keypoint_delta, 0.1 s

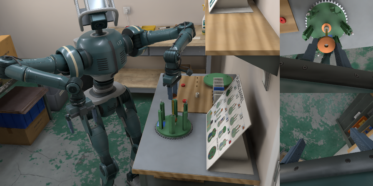R -324 735 1012, 0 100 0, 79 0 62, 110. L 107 699 1165, 0 100 0, -53 0 -85, 41. Base. Camera 905, -4 50 86, 100 8 0

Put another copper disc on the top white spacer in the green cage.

R500500500 L500518500505500509495500492
